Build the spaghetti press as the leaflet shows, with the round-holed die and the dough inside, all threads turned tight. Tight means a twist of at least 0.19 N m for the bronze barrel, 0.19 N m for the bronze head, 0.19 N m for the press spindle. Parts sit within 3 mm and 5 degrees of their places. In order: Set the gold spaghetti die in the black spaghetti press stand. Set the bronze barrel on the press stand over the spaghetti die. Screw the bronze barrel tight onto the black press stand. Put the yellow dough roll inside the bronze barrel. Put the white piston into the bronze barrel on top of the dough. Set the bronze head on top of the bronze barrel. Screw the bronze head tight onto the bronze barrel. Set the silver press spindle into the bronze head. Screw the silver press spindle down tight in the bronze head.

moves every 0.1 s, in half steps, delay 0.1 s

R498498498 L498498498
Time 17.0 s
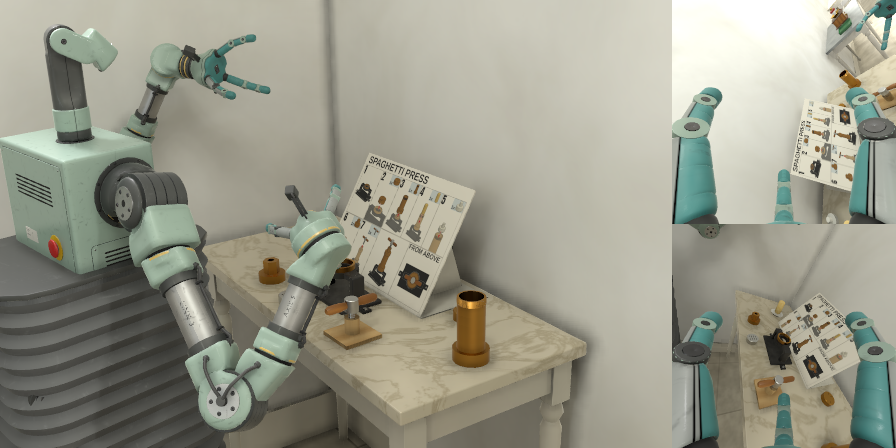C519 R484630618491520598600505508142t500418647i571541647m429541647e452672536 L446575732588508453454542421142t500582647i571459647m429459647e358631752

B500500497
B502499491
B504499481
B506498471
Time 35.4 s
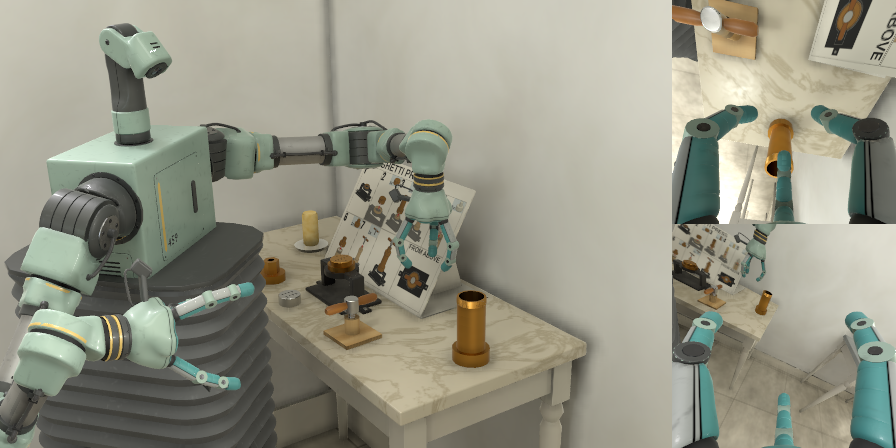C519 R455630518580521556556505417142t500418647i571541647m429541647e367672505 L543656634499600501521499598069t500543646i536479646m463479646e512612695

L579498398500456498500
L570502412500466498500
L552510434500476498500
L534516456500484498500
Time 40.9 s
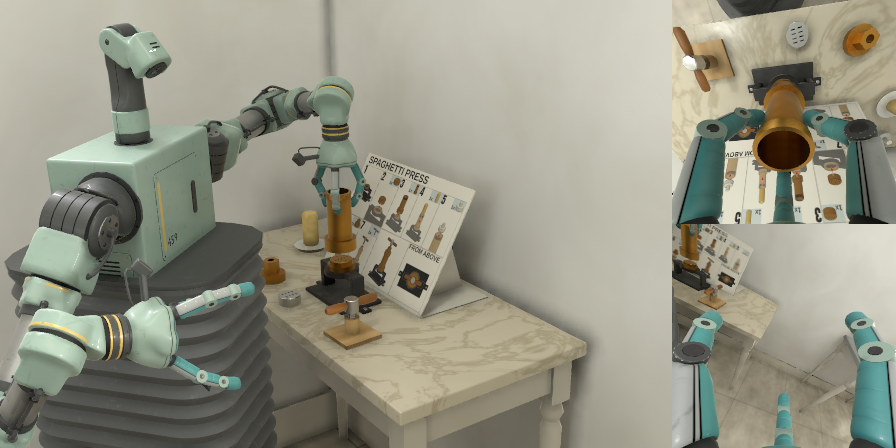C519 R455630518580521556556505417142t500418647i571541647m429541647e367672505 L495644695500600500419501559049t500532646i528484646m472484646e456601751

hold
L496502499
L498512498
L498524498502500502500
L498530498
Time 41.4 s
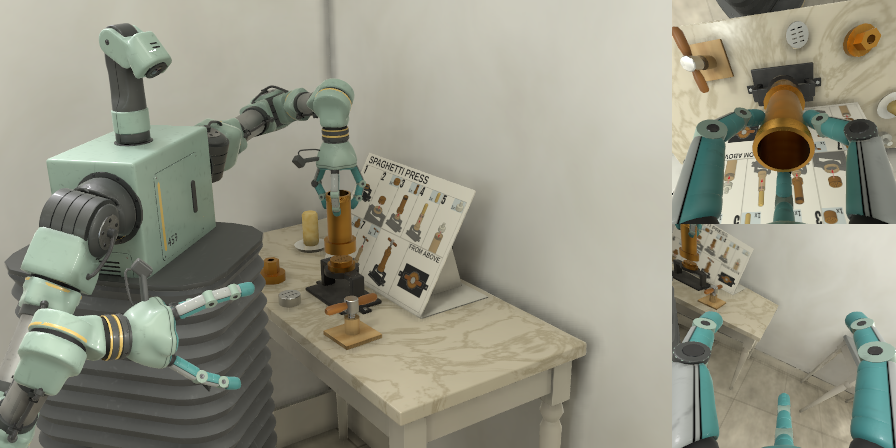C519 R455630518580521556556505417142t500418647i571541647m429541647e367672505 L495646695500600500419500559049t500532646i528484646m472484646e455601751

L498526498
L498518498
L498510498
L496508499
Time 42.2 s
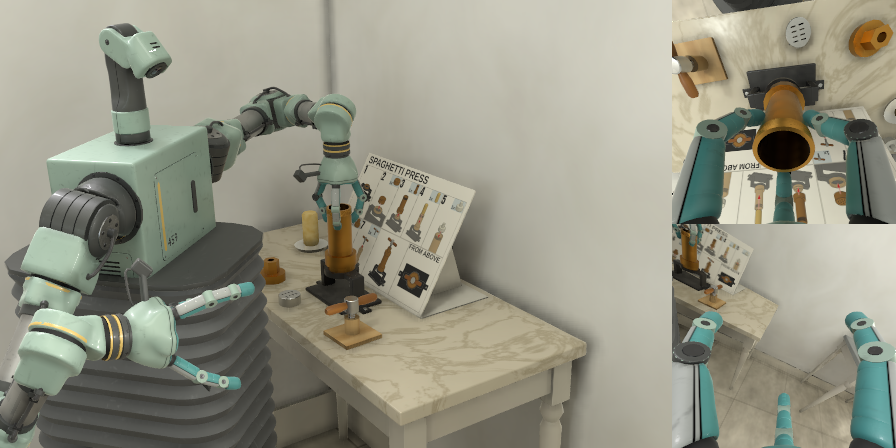C519 R455630518580521556556505417142t500418647i571541647m429541647e367672505 L495653695500600501419499559049t500533646i528484646m472484646e455601751

L498504498500534500500i479513490m521512490
L498504498500568500500t500482494i478514490m523512490
L498504498500608500500t500481493m525512489
L498498498500634500500t500480493i477515489
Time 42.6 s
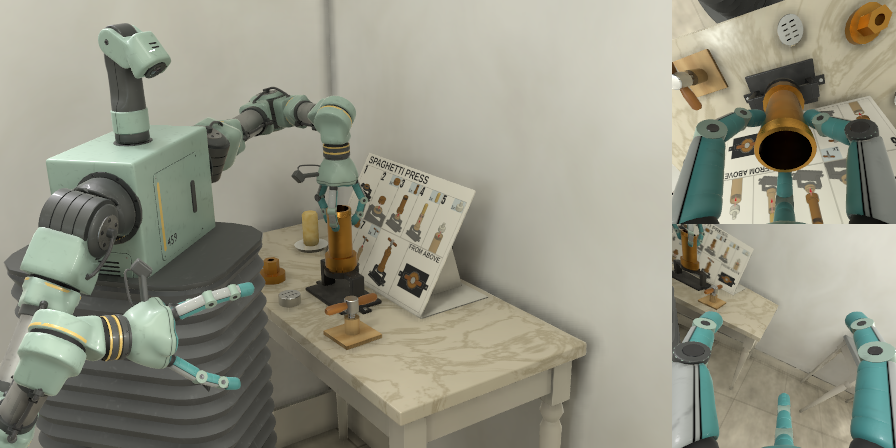C519 R455630518580521556556505417142t500418647i571541647m429541647e367672505 L495654694500600501439500579049t500533646i528484646m472485646e455601751

L496496501500648500500t500481493
L496496501500654500500m524513489
L496496501500656500500
L496496501500656500500
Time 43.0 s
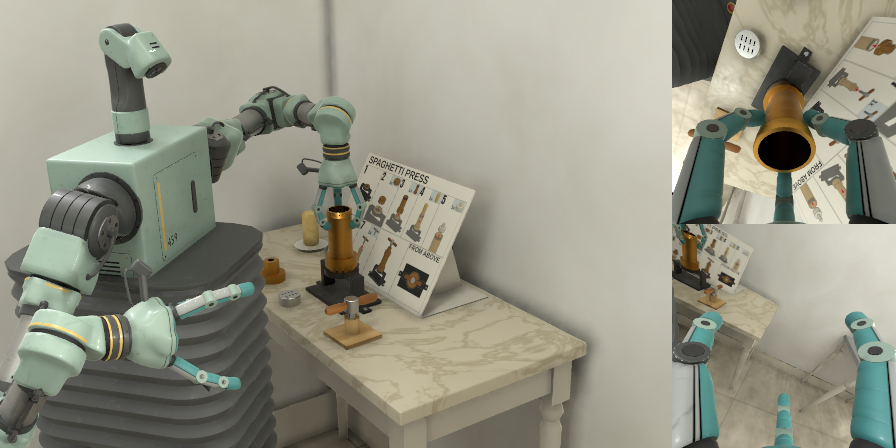C519 R455630518580521556556505417142t500418647i571541647m429541647e367672505 L495654694500600500518500598049t500533646i528484646m472485646e454601751

L496496501500656500500
L496496501500656500500
L496496501500656500500t500482493i478515489m523512489
L496496501500656500500
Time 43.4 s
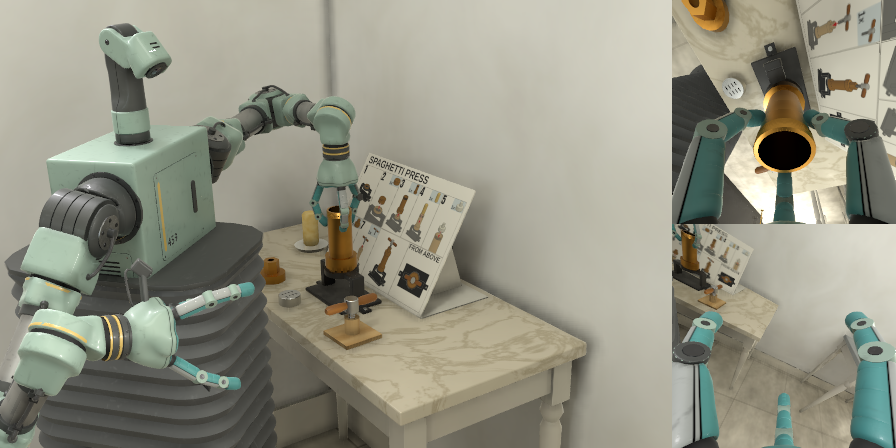C519 R455630518580521556556505417142t500418647i571541647m429541647e367672505 L495654694500600500586500550049t500533646i528484646m472485646e454600752

L496496501500656500500
L496496501500656500500
L496496501500656500500t500480493i477515489m525512489e502504502
L496496501500656500500
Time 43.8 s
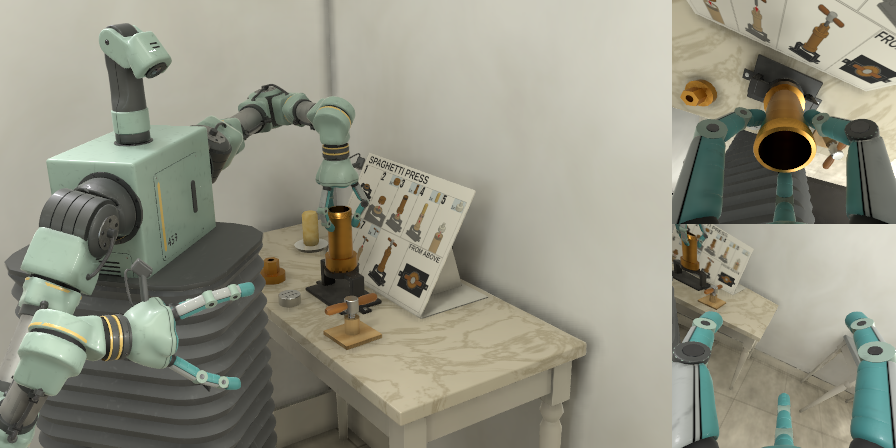C519 R455630518580521556556505417142t500418647i571541647m429541647e367672505 L495654695500600500590500457049t500533646i528485646m472485646e453599752

L498496500500656500500t500479492i476515488m525513488
L498496500500656502500
L498496500500656502500
L498496500500656500500
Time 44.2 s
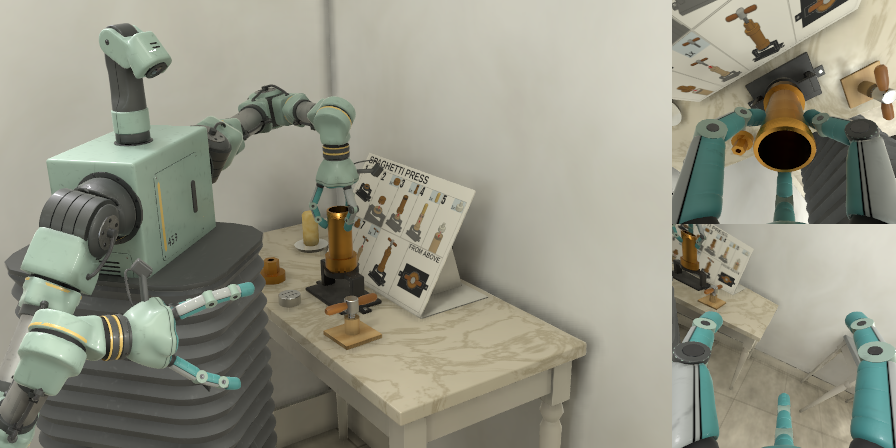C519 R455630518580521556556505417142t500418647i571541647m429541647e367672505 L495654695500600500526500403049t500533646i528485646m472485646e454600751

L498496500498656500500
L496496501500656500500
L498496500500656500500
L498496500500648500500
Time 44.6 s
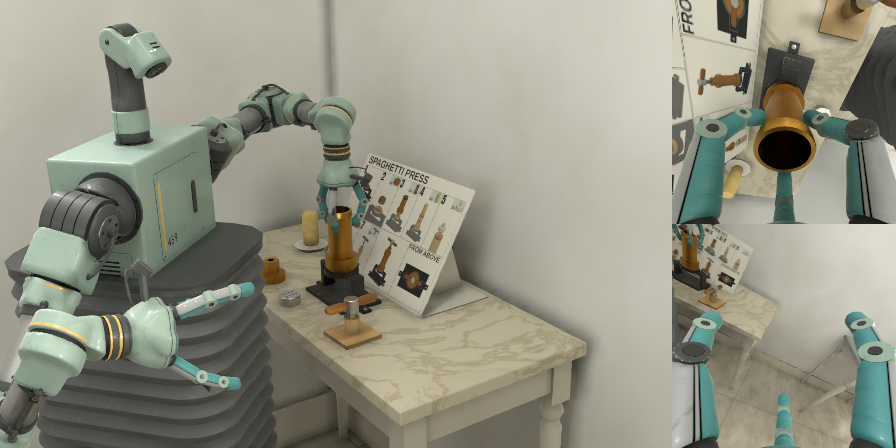C519 R455630518580521556556505417142t500418647i571541647m429541647e367672505 L495654695500600500452500412048t500533646i529485646m472485646e454599751

L496496501500608500500
L496496501500562500500
hold
hold
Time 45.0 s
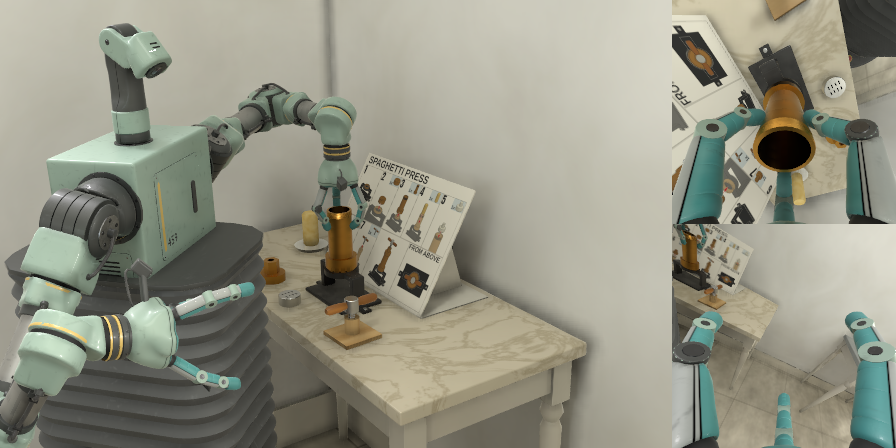C519 R455630518580521556556505417142t500418647i571541647m429541647e367672505 L495654695500600500417500444048t500533646i529485646m473484646e454599751

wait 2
L496498499t500490497i487508495m513507495
L498496498500496500500t500501500i499500500m501500500
Lt500502500i501499500m499499500
L498496498500490500500t500503500i502499500m498499500
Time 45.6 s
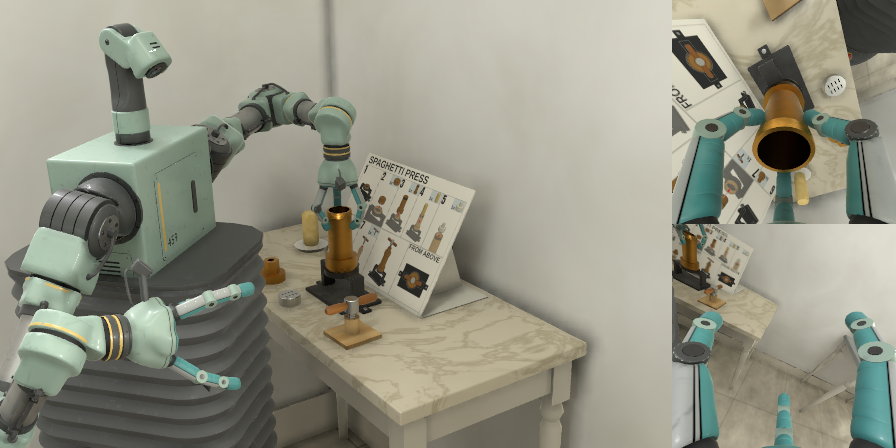C519 R455630518580521556556505417142t500418647i571541647m429541647e367672505 L495654695500600500418500443052t500535646i530483646m471483646e454599751

L498498498500466500500t500503500i502499500m497499500
L498498498500436500500t500503500i502499500m497499500
L498498500500400500500i502499500
L498498500500376500500m498499500
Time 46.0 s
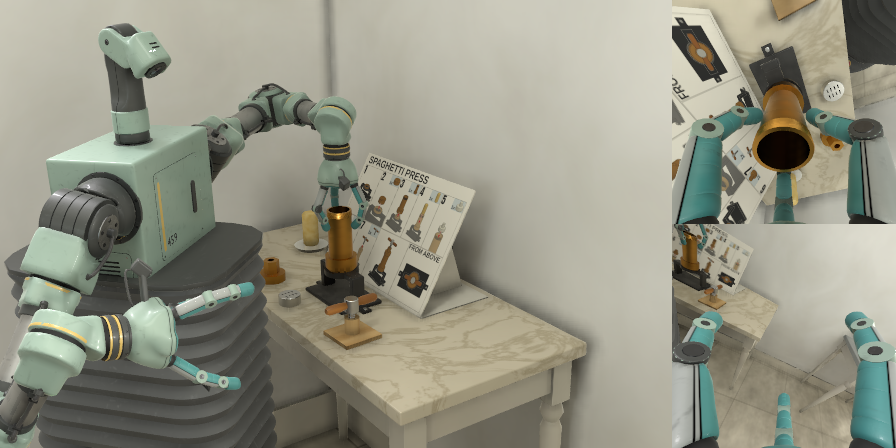C519 R455630518580521556556505417142t500418647i571541647m429541647e367672505 L495654694500600500431500428058t500538646i532482646m469482646e454599751

L498498500500360500500t500501500i502499500m498499500
L498498500502352500500i501498500e504510501
L498498500502350500500t500501500m498499500
L498498500500350500500t500501501
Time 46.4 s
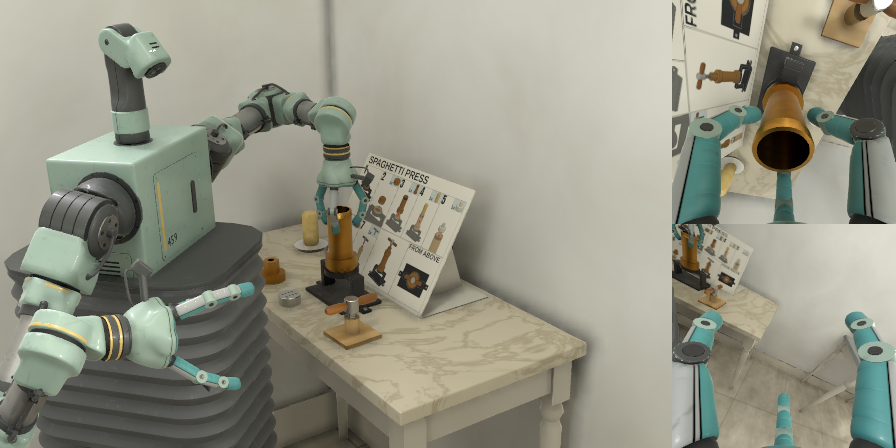C519 R455630518580521556556505417142t500418647i571541647m429541647e367672505 L495654694500600500500500400061t500539646i534481646m467481646e454600751

L498498500500350500500
L498498500500350500500
L498498500500350500500
L498496500500350500500i501500501
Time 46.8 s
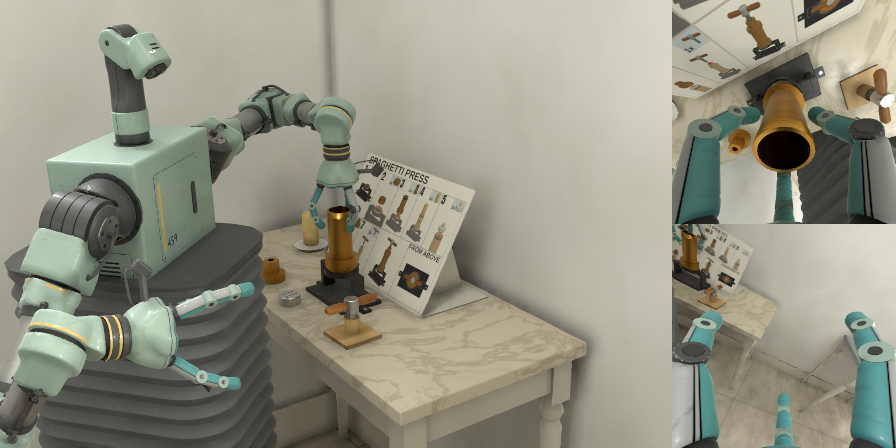C519 R455630518580521556556505417142t500418647i571541647m429541647e367672505 L495654694500600500581500441063t500540647i534480646m466480646e454600751

L498496500500348500500
L498496500502348500500
L498498500502348500500
L498498498502350500500
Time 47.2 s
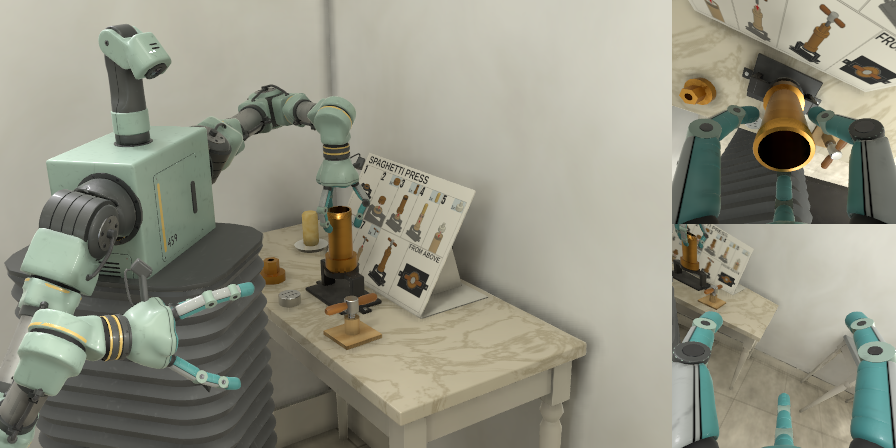C519 R455630518580521556556505417142t500418647i571541647m429541647e367672505 L495654694500600500598500521063t500540647i535480647m466480646e454600751

L498498498500350500500
L498498498500350500500
L498498500500350500500
L498498500500350500500
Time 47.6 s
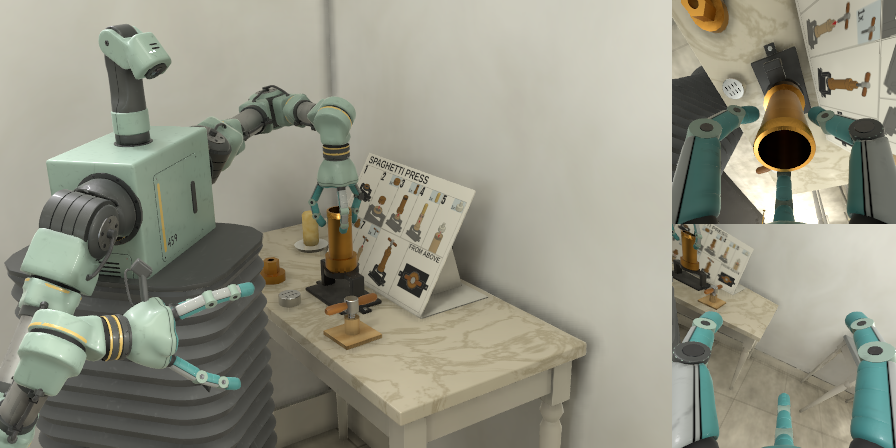C519 R455630518580521556556505417142t500418647i571541647m429541647e367672505 L495654694500600500550500586063t500540647i535480647m466480646e454600751

L498498500500350500500
L498498500500350500500
L498498500500350500500
L498498500500356500500
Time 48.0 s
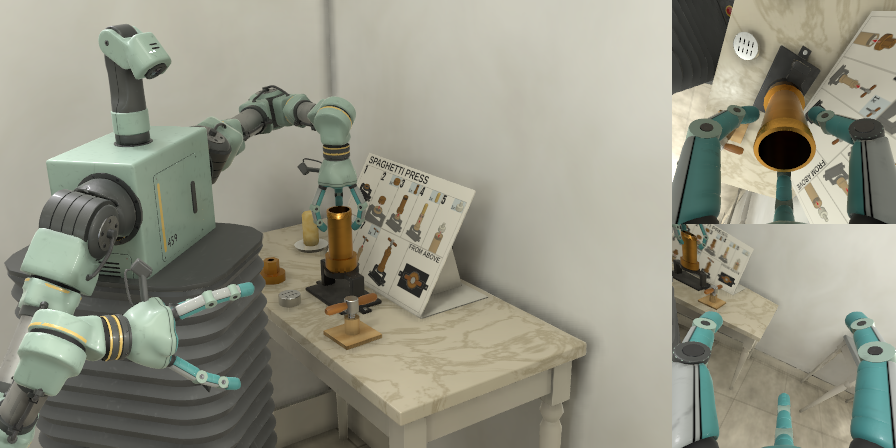C519 R455630518580521556556505417142t500418647i571541647m429541647e367672505 L495654694500600500480500598063t500540647i535480647m466480646e454600751

L498498500500396500500
L498498500500440500500
hold
hold
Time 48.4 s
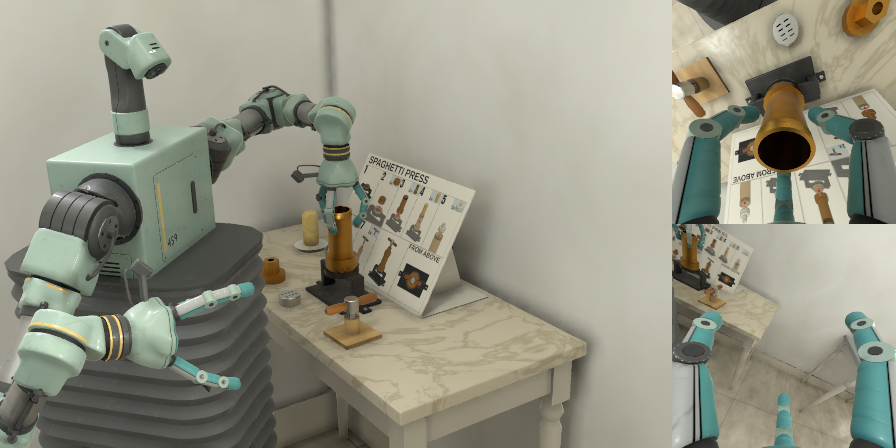C519 R455630518580521556556505417142t500418647i571541647m429541647e367672505 L495654694500600500431500573063t500540647i535480647m466480646e454600751

hold
hold
L498498500500502500500t500494500i495503500m504502501
hold
L498498500500504500500t500494500i495503500
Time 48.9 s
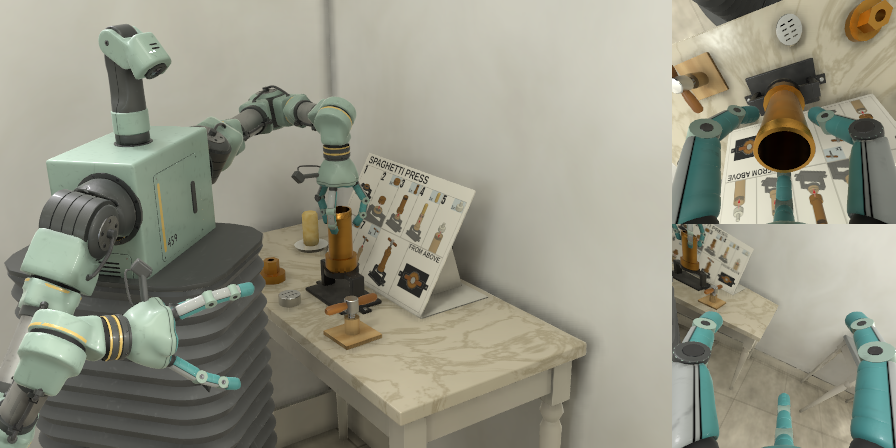C519 R455630518580521556556505417142t500418647i571541647m429541647e367672505 L495654694500600500431500572059t500537647i533481647m467481647e454600751

L498498500500506500500t500495500i495503500m505503500
L498498500500508500500t500498499i498501499m502501499
L498498500500516500500t500491497i490506496m511506496
L498498500500534500500t500485494i481511492m519511492
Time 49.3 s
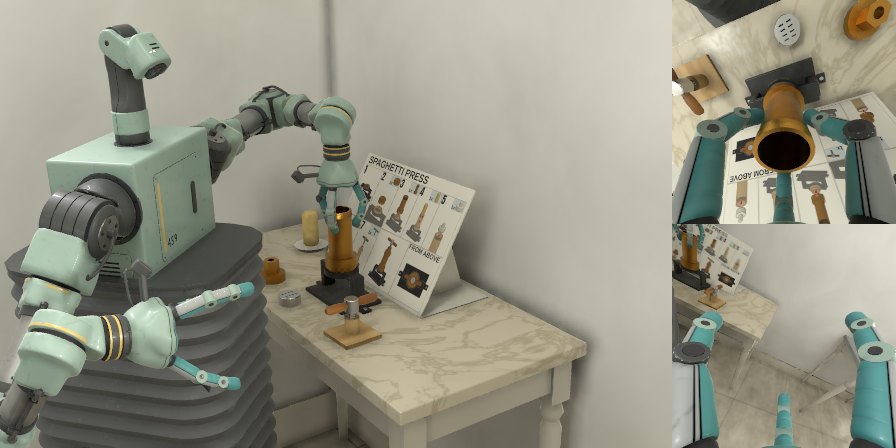C519 R455630518580521556556505417142t500418647i571541647m429541647e367672505 L495654694500600500433500574052t500533647i529483647m470483647e454600751

L498496500500558500500t500482494i478513491m522513491
L498496500500590498500t500482494i478513491m522513491
L498496500500618498500m522513491
L498496500500638498500i480513491
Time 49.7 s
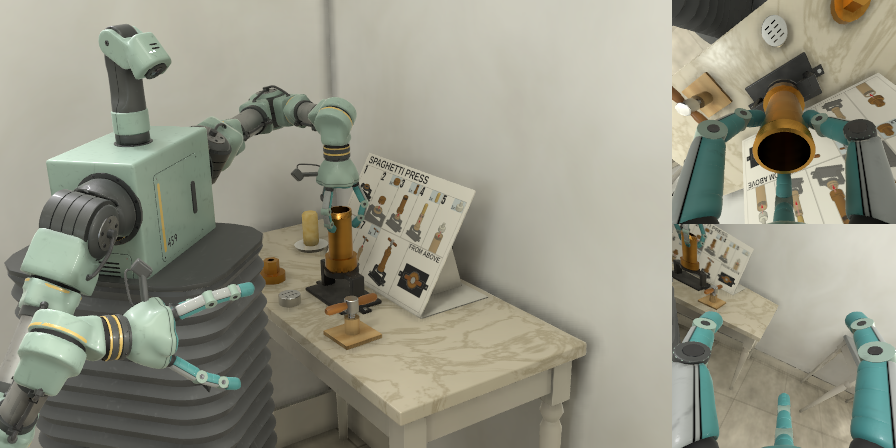C519 R455630518580521556556505417142t500418647i571541647m429541647e367672505 L495655694500600500470500595049t500532646i527484646m471483646e454600751

L498496500500646500500m522512491
L498496498500648500500
L498496498500648500500
L498496498500650500500t500484495i481512492m520512492
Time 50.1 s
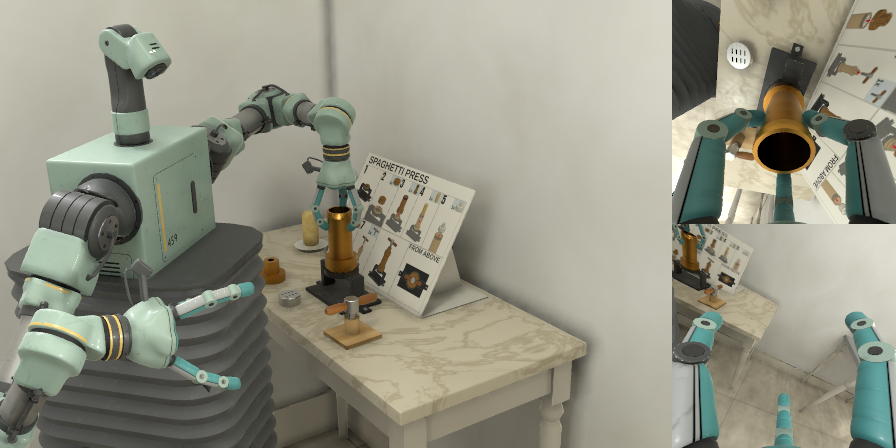C519 R455630518580521556556505417142t500418647i571541647m429541647e367672505 L495655695500600500548500587049t500532646i528484646m471483646e454599751

L498496498500650500500
L498496498500650500500
L498496498498648500500
L498496498498648500500
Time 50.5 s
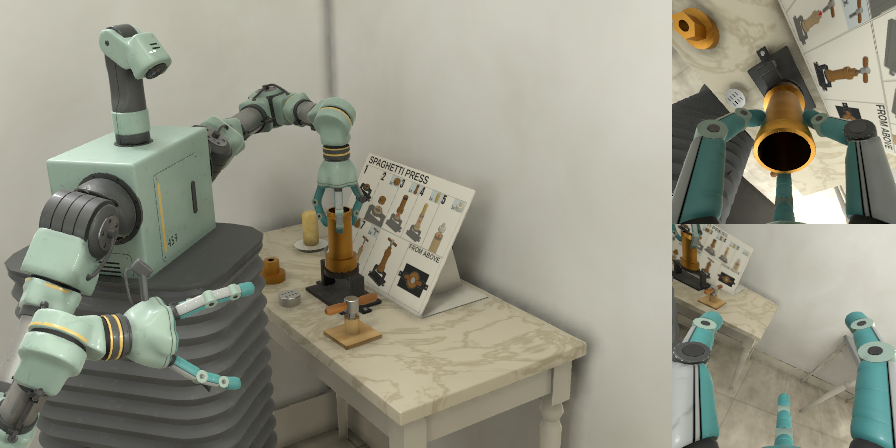C519 R455630518580521556556505417142t500418647i571541647m429541647e367672505 L495655695500600500594500533049t500532646i528484646m471484646e454599751

L498496498498648500500
L498496498500650500500e502504502
L496496499500650500500i482511492m519511492
L496496499500650500500
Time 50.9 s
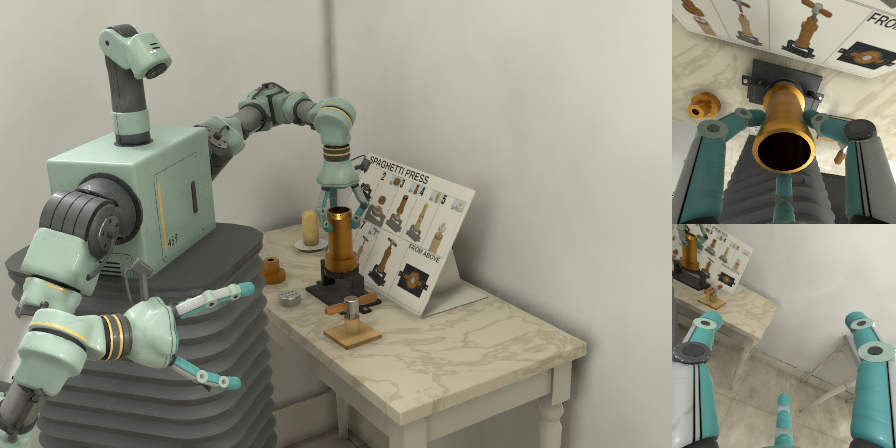C519 R455630518580521556556505417142t500418647i571541647m429541647e367672505 L495655695500600500588500453049t500532646i528484646m471483646e454598751

L496496499500648500500
L496496499500648500500
L496496499500648500500
L496496499500650500500
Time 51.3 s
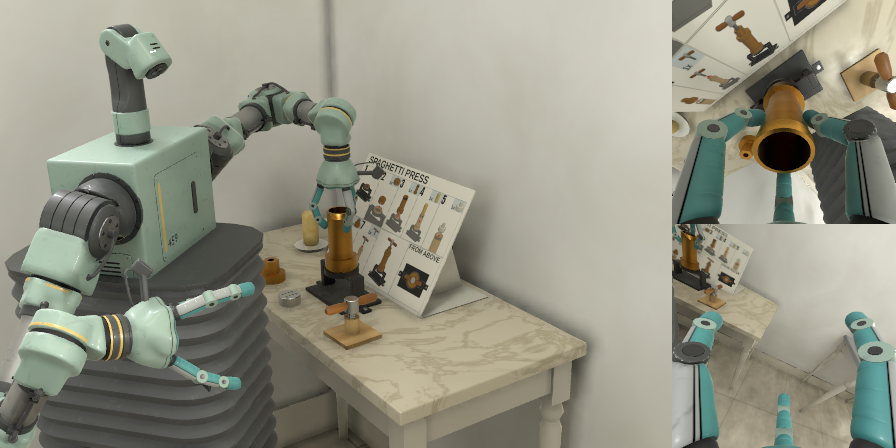C519 R455630518580521556556505417142t500418647i571541647m429541647e367672505 L495655694500600500526500403049t500532646i528484646m471483646e454598751

L496496501500650500500
L496496501500650500500e504506499
L496496501500642502500
L496496501500602502500
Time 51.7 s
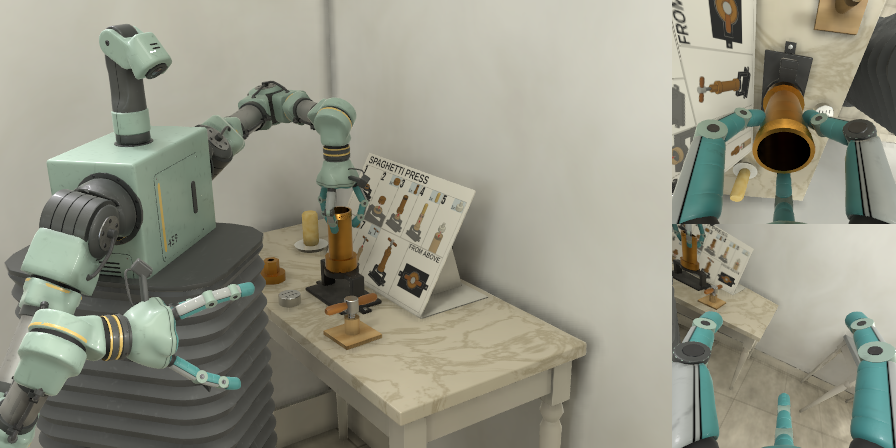C519 R455630518580521556556505417142t500418647i571541647m429541647e367672505 L495655694500600500438500421049t500532646i528484646m471483646e454598751

L498496500500558500500m518512493
hold
hold
Lt500485495
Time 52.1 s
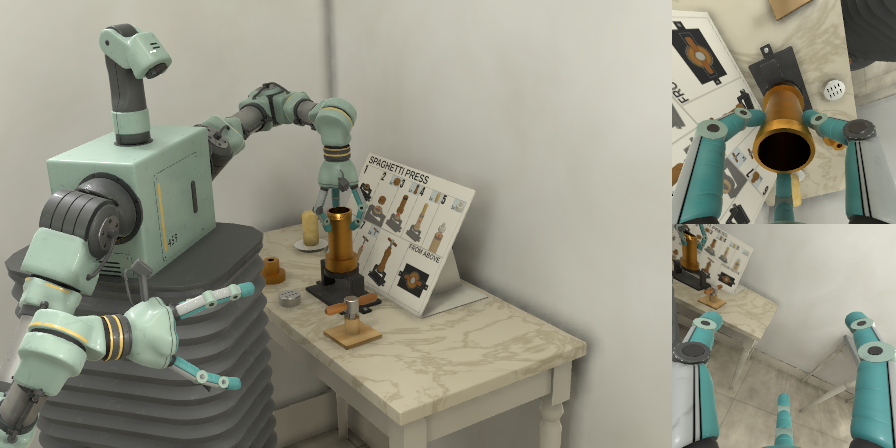C519 R455630518580521556556505417142t500418647i571541647m429541647e367672505 L495655694500600500420500439049t500532646i528484646m471483646e454598751

Li483512493m518512493
Lt500492498i491506497m509506497
L496496501500498500500t500499500i499500500m501500500
Lt500501500i501499500m499499500
L496496501500496500500t500503500i502499500m498499500
L498496500500478500500t500504500i503499500m497499500
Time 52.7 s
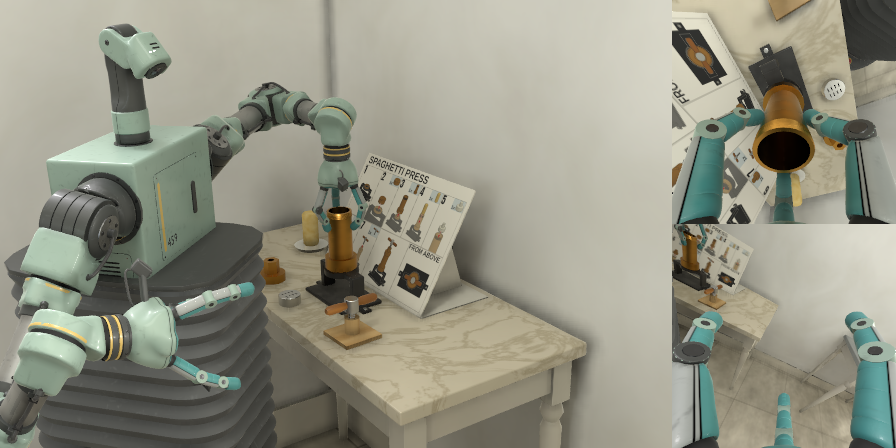C519 R455630518580521556556505417142t500418647i571541647m429541647e367672505 L495655694500600500421500439053t500534647i530483647m470482647e454598751

L498496500500450500500t500506500i504498500m495498500
L498498500500412500500i504498500m497498500
L498498500500380500500m498499500
L498498500502358500500i501499500
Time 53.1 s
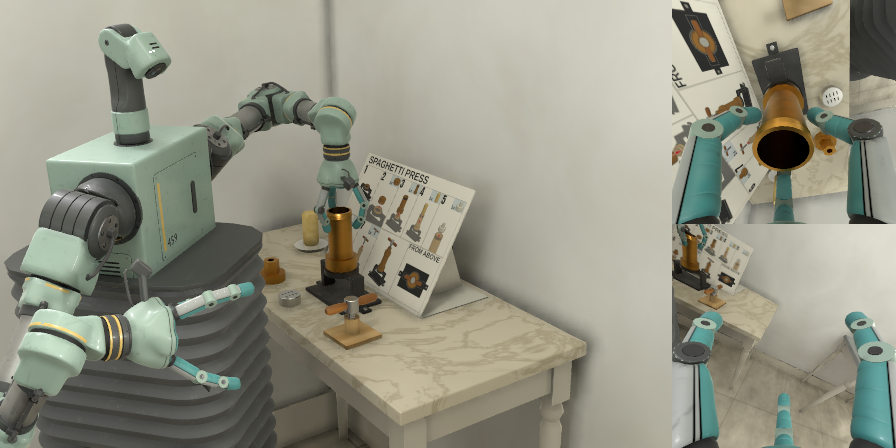C519 R455630518580521556556505417142t500418647i571541647m429541647e367672505 L495655694500600500450499413063t500540647i534481647m466480647e454598751

L498498500502346500500
L498498500500342500500
L498498500500340500500
L498498500500340500500
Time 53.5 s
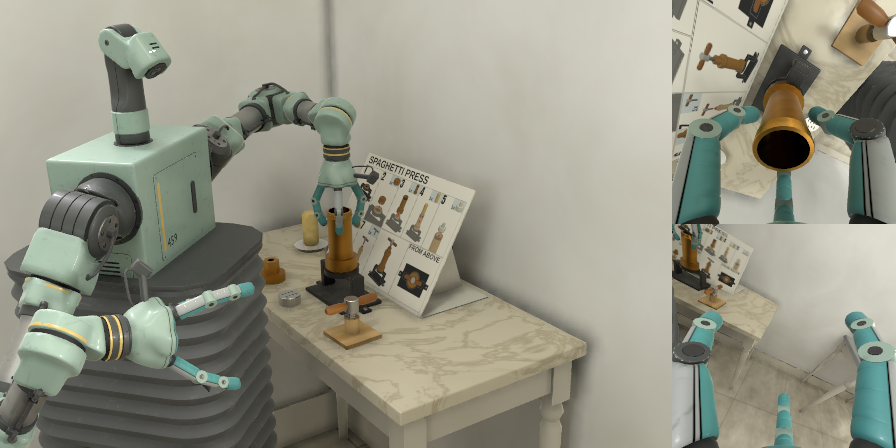C519 R455630518580521556556505417142t500418647i571541647m429541647e367672505 L495655694500600500523500403063t500540647i534480647m466480647e454598751

L498498500500340500500
L498498500500340500500
L498498500502340500500
L498498500502340500500
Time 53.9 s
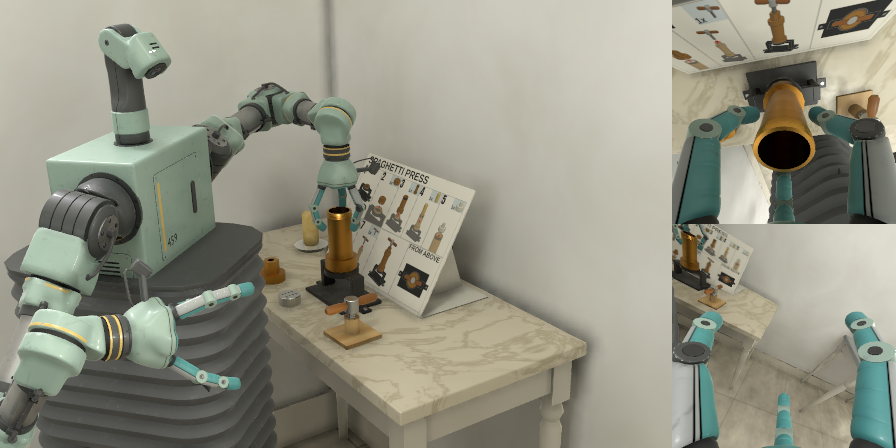C519 R455630518580521556556505417142t500418647i571541647m429541647e367672505 L495655695500600499594500466063t500540647i534480647m466480647e453598752

L498498498502340500500
L498498498500340500500
L498498498500340500500
L498498500500340500500
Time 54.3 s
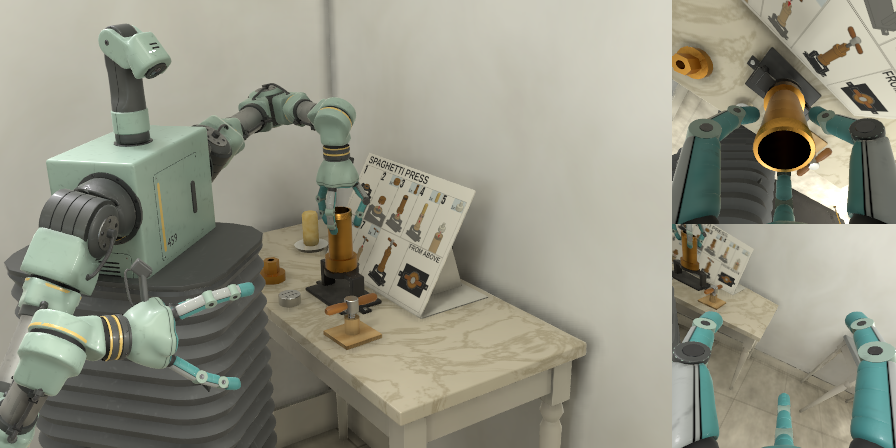C519 R455630518580521556556505417142t500418647i571541647m429541647e367672505 L495655694500600500585500552063t500540647i534480647m466480647e454599751

L498498500500340500500
L498498500500340500500
L498496500502340500500
L498496500502340500500
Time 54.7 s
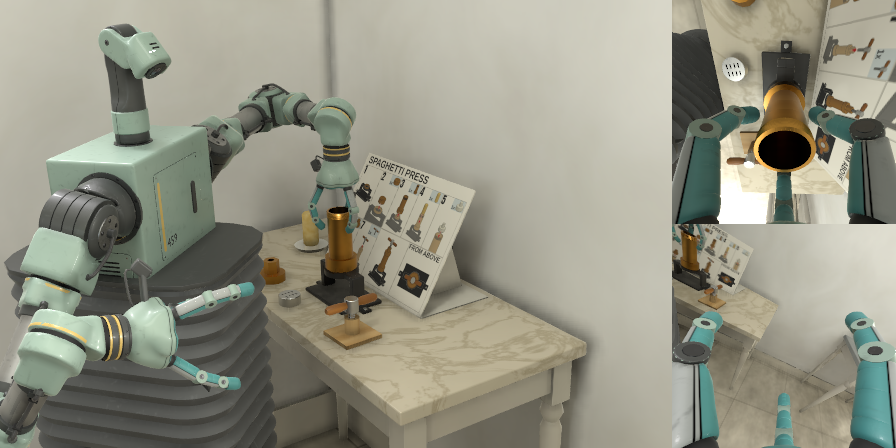C519 R455630518580521556556505417142t500418647i571541647m429541647e367672505 L495655694500600500525500597063t500540647i534480647m466480647e454599751

L498498500502340500500
L498498500500366500500
L498498500500414500500
hold
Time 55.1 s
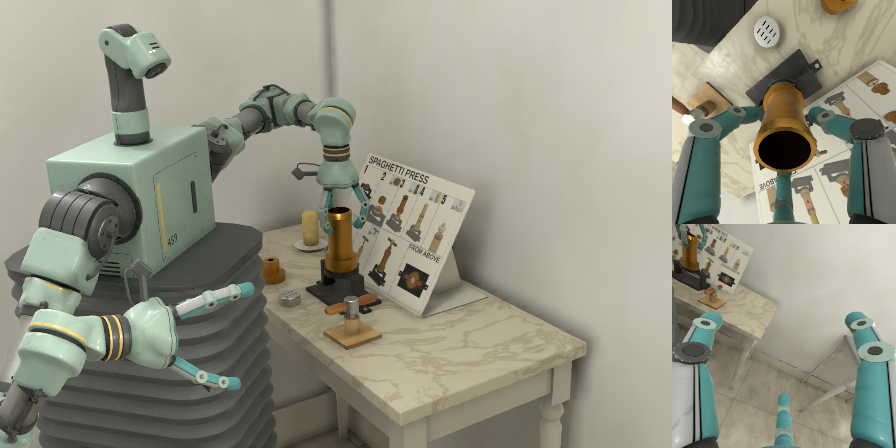C519 R455630518580521556556505417142t500418647i571541647m429541647e367672505 L495655694500600501445499584063t500540647i534480647m466480647e454599751

hold
hold
hold
Lt500495500i496502500m504502500
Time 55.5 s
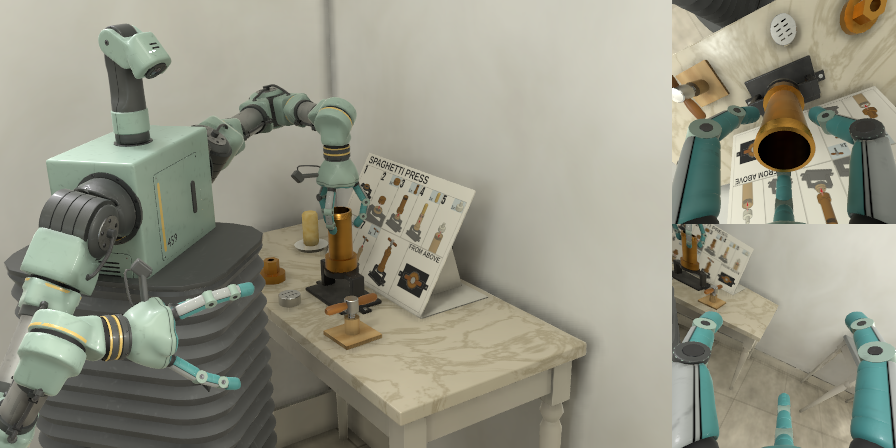C519 R455630518580521556556505417142t500418647i571541647m429541647e367672505 L495655694500600500437499577063t500540647i534480647m466480647e454599751

L498498500500502500500
L498498500500504500500t500495500i496503500m504503500
Lt500495500i496503500m504503500
L498498500500508498500t500495500i496503500m504503500
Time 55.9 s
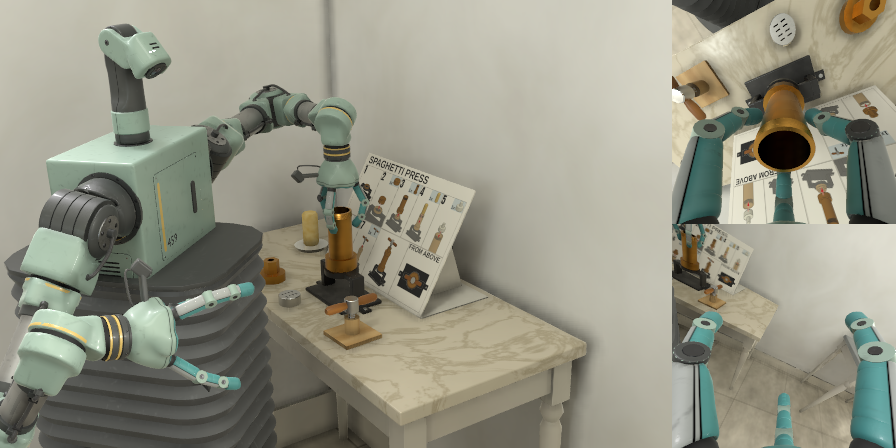C519 R455630518580521556556505417142t500418647i571541647m429541647e367672505 L495655694500600501438499578053t500534647i530483647m470483647e454600751

L496498501500516498500t500495498i494503498m507504498e502506500
L496498501500536500500t500485495i482510493m518510493
L498498500500558500500t500478491i473516487m528515487
L498498500500590500500t500480493i477515489m526514488
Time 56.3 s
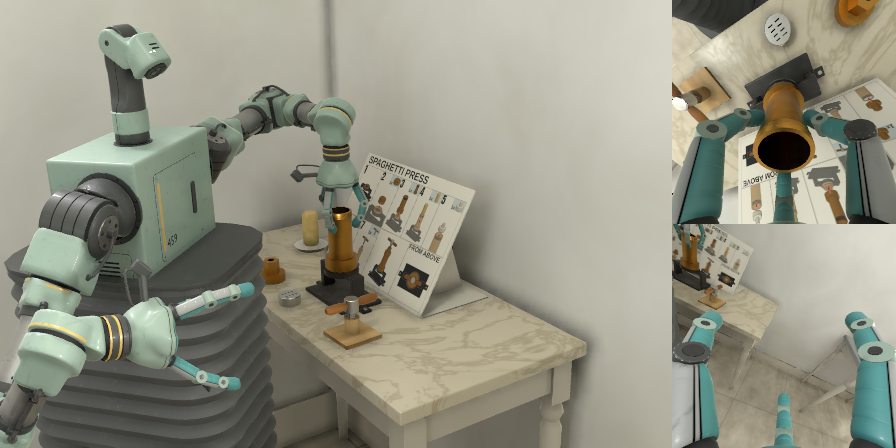C519 R455630518580521556556505417142t500418647i571541647m429541647e367672505 L495655694500600500456500590049t500532646i527484646m471483646e454600751

L498496500500618500500t500482493i479514490m524513489
L498496500500638500500t500483494i480512491m522513490
L498496498500646500500t500484494m521512491
L498496498500648500500i481512491
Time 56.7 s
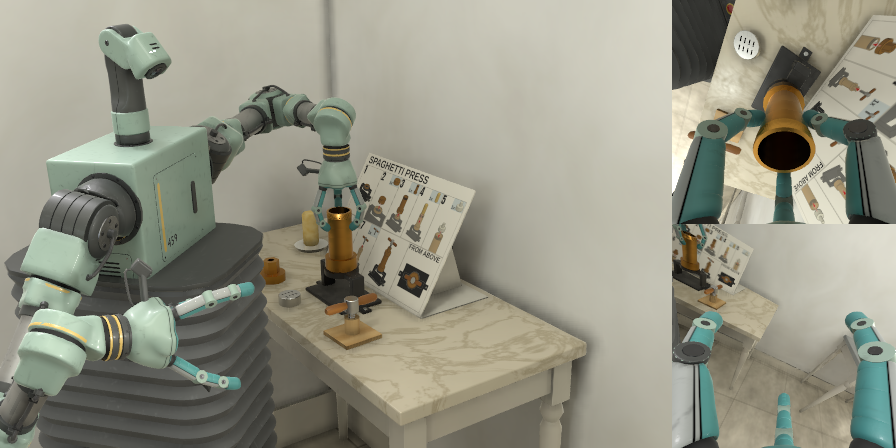C519 R455630518580521556556505417142t500418647i571541647m429541647e367672505 L495655695500600500528500596049t500532646i528484646m471484646e454600751

L498496498500648500500t500485495i481511492
L498496500500648500500m520511491
L498496498500650500500
L498496498500650500500
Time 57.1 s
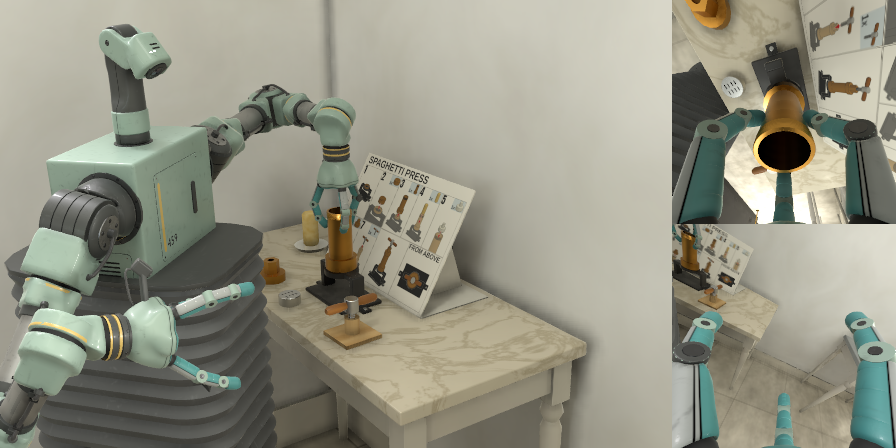C519 R455630518580521556556505417142t500418647i571541647m429541647e367672505 L495655695500600500589500545049t500532646i528484646m471484646e454599751

L498496498498650500500
L498496498498648500500
L498496498500648500500
L496496499500648500500
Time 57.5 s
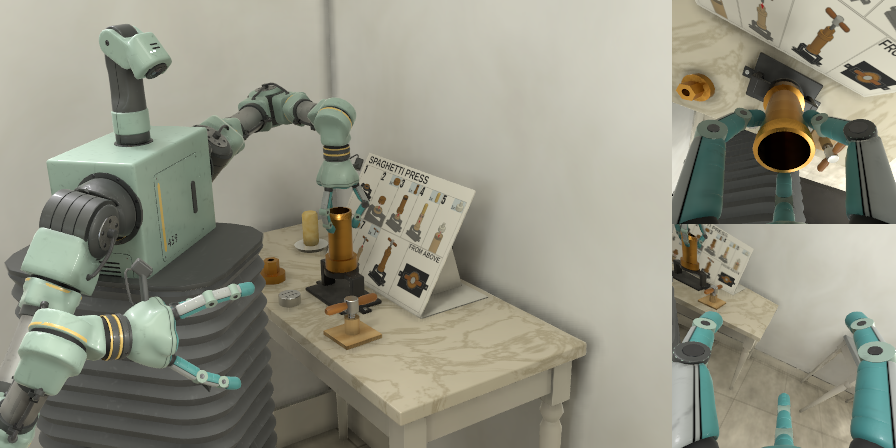C519 R455630518580521556556505417142t500418647i571541647m429541647e367672505 L495655695500600500597500475049t500532646i528484646m471484646e454598751

L496496499500650500500e502506502
L496496499500650500500
L496496499500650500500
L496496499500648500500
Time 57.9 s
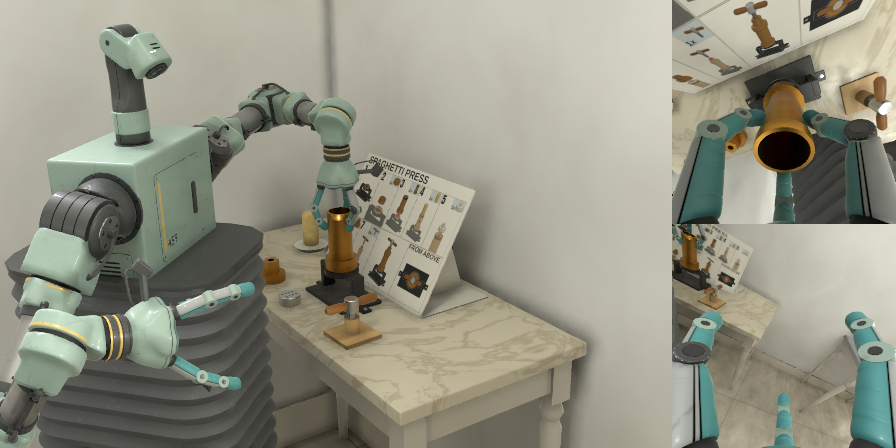C519 R455630518580521556556505417142t500418647i571541647m429541647e367672505 L495655694500600500537500407049t500532646i528484646m471483646e454598751

L496496499500648500500
L496496501500648500500
L496496501500650500500
L496496501500650500500
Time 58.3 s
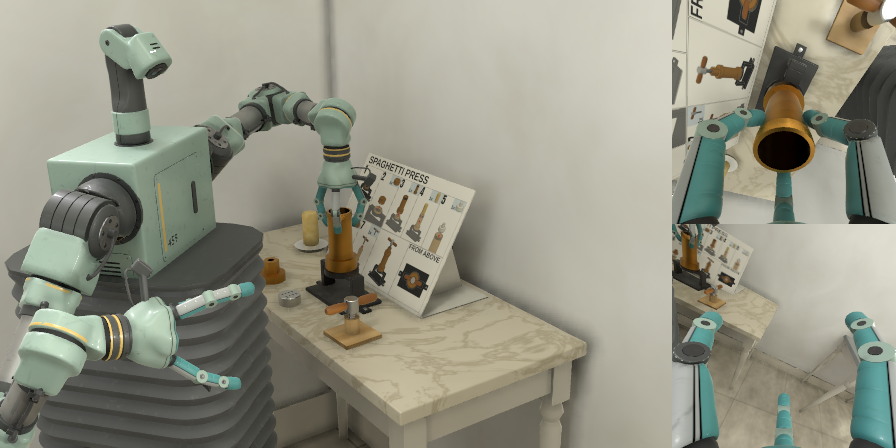C519 R455630518580521556556505417142t500418647i571541647m429541647e367672505 L495655694500600500457500410049t500532646i528484646m472483646e454598751

L496496501500642502500
L496496501500602502500
L498496500500558500500
Li481512492m520513492
